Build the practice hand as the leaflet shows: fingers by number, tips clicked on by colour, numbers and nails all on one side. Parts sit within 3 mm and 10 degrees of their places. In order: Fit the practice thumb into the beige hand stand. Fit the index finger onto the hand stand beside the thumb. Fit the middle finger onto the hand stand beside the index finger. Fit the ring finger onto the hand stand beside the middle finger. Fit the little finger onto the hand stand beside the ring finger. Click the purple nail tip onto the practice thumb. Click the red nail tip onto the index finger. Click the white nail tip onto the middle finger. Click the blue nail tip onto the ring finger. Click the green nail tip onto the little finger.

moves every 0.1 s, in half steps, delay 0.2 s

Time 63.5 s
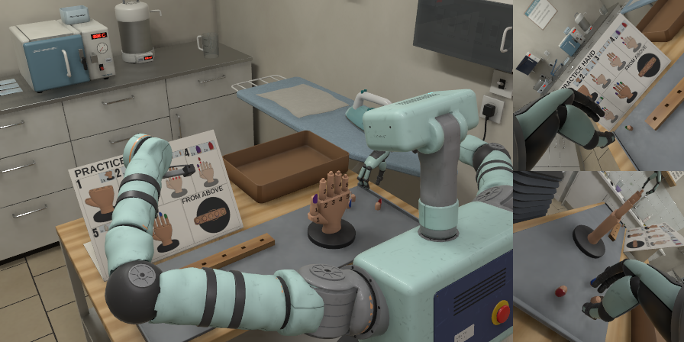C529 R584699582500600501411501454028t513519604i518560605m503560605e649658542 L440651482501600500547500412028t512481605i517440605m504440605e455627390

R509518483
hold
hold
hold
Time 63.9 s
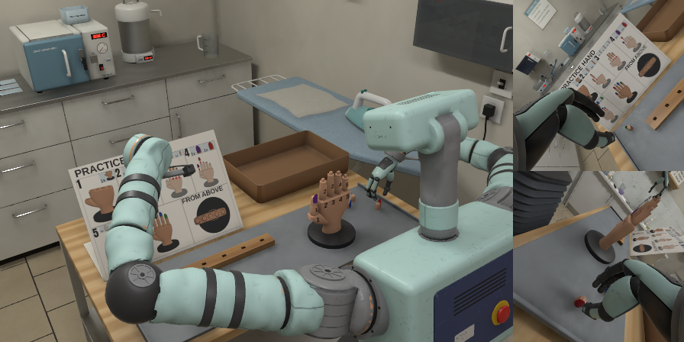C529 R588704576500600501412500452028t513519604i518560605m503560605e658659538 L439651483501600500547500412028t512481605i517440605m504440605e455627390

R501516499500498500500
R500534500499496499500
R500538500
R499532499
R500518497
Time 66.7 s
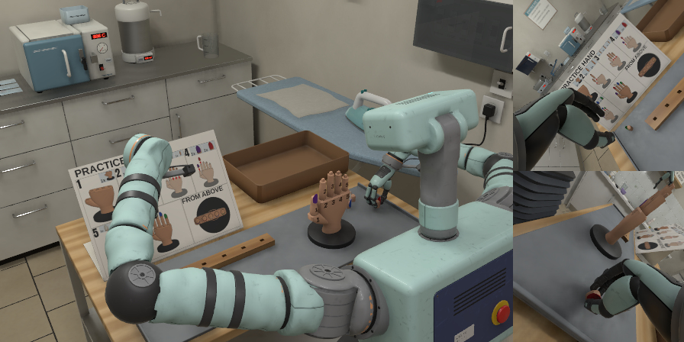C529 R587710577501600500412500452013t513526604i518552605m503552605e656663538 L439651483500600500547500412028t512481605i517440605m504440605e455627390

R441418501501542501500
R430410486500550500500
R425408475500556500500
R422410463500560503500
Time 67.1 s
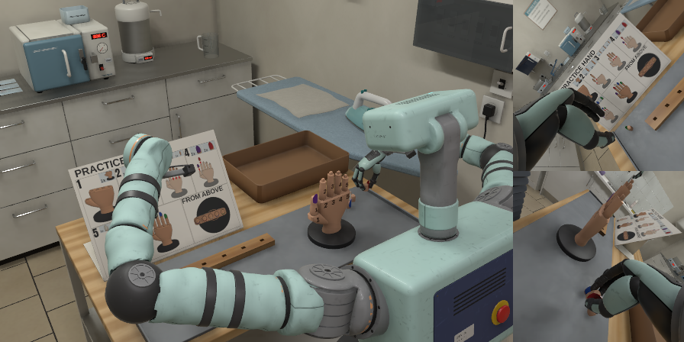C529 R576695578501600500403501476011t513527604i517551605m503551605e654657540 L439651483500600500547500412028t512481605i517440605m504440605e455627390

R423414452500564503500
R424418445500564503500
R426422438500562503500
R430426431500562500500
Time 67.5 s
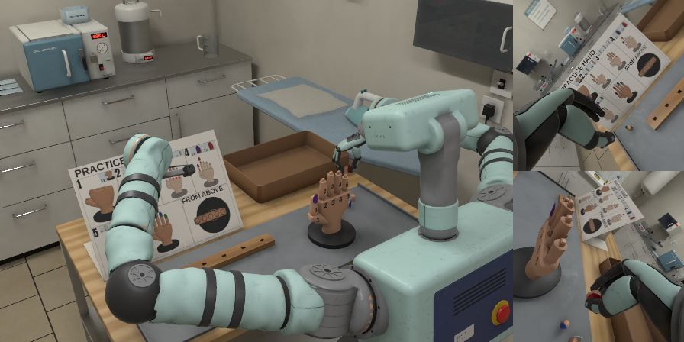C529 R558676570501600500403501523011t513527604i517551605m503551605e650646542 L439651483500600500547500412028t512481605i517440605m504440605e455627390

R435434424500560500500
R442444417500554503500
R461462416500544503500
R480480423499534501500
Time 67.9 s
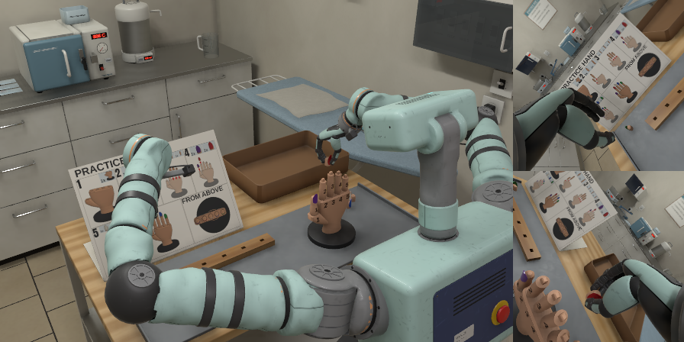C529 R543661554500600500422500563011t513527604i517551605m503551605e637633543 L439651483501600500547500412028t512481605i517440605m504440605e455627390

R499500443499522501500
R511514465500514500500
R510510485
R504502496
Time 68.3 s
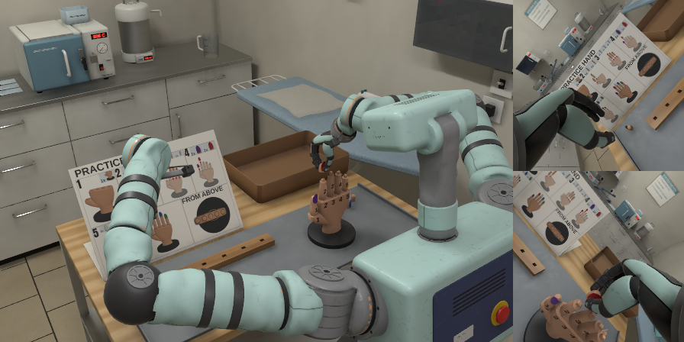C529 R539659540499600500439499579011t513527604i517551605m503551605e627623542 L439651482501600500547500412028t512481605i517440605m504440605e455627390

hold
hold
R503504497
R502512496499498501500
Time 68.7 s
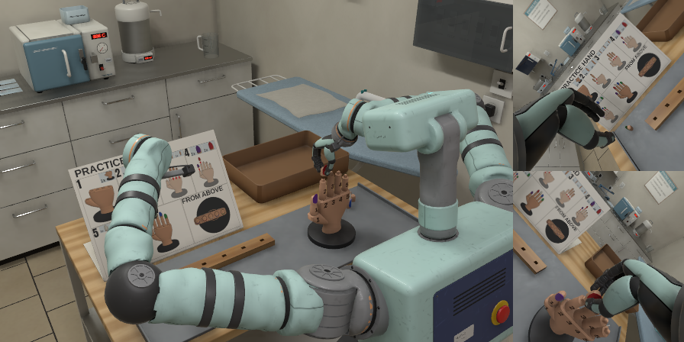C529 R540660539500600500440500580011t513527604i517551605m503551605e626622541 L439651483501600500547500412028t512481605i517440605m504440605e455627390

R500512497
R501508499
R503506500
R504504499
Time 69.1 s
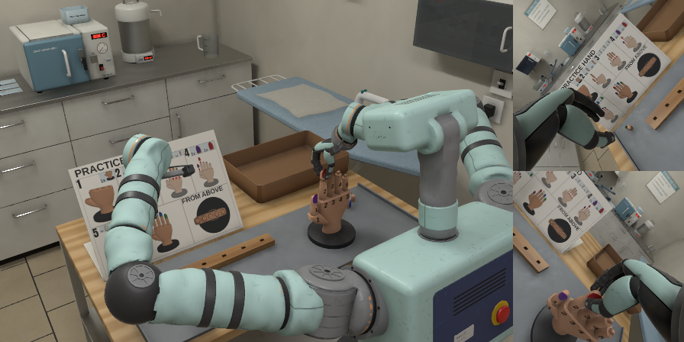C529 R539663538499600499439500579011t513527604i517551605m503551605e626623542 L439651482501600500547500412028t512481605i517440605m504440605e455627390

R503502497t500512496m501496499
hold
hold
R503500500
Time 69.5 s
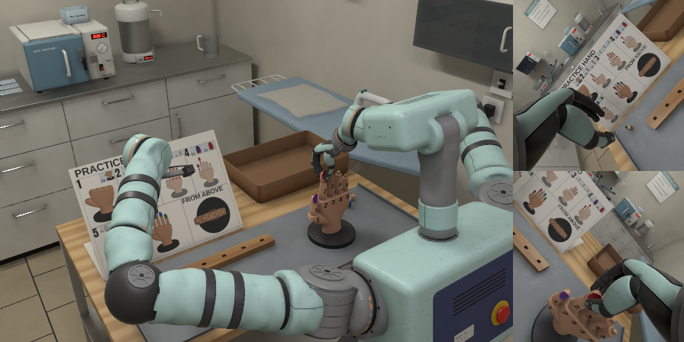C529 R539664538499600500439500579011t512527604i517551605m503551605e626624542 L439651482501600500547500412028t512481605i517440605m504440605e455627390

Rt501514495i500491497m500495498
R503502500497506500500t502518493i500488496m500493497
R503504500496510501500t502519493
R503508500497508500500
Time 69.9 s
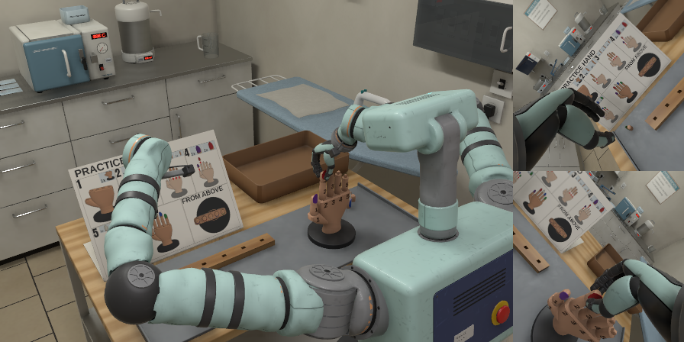C529 R539664538499600499440500580011t512528604i518551605m504552605e626624542 L439651482501600500547500412028t512481605i517440605m504440605e455627390

R504512499
R504514499
R503514500
R503516500
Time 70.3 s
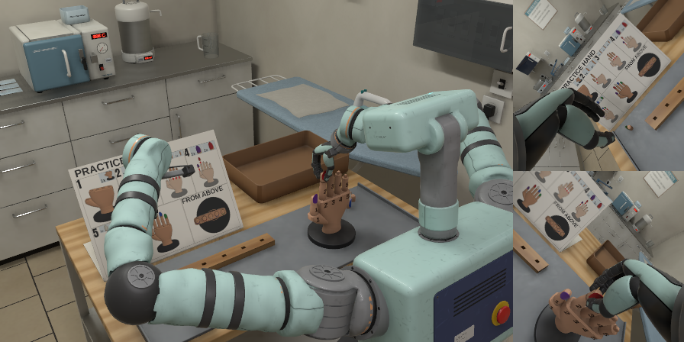C529 R539665538499600498443501582010t512528603i518550605m503552605e626624542 L439651482501600500547500412028t512481605i517440605m504440605e455627390

hold
R504504499
R503500500
R503500500
hold
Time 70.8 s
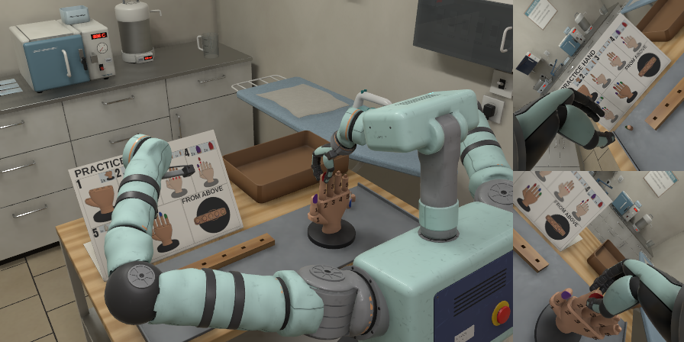C529 R539666538499600498443501582010t511528603i518549605m503552605e625624542 L439651482501600500547500412028t512481605i517440605m504440605e455627390

R504500499
hold
Rt503514495i499492497m501494498
Rt501505499i500497499m500498499
Rt500499500i500501500m500501500
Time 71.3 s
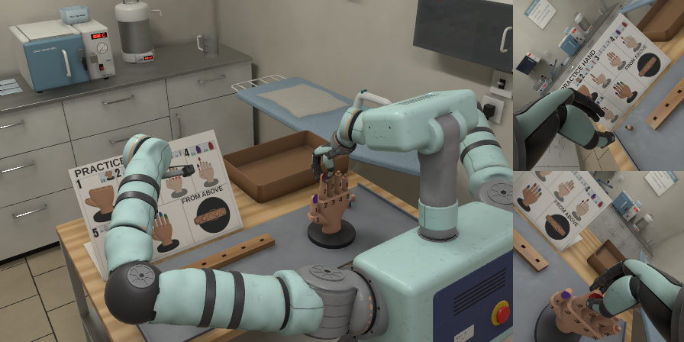C529 R539666538499600498443501582010t512528603i518550605m503552605e625624542 L439651482501600500547500412028t512481605i517440605m504440605e455627390

Rt500499500i500501500m500501500
Rt500498500i500502500m500502500
Rt500498500i500502500m500502500
Rt500494500i500507500m500506500
Rt501493500i499507500m500506500
Rm500504500
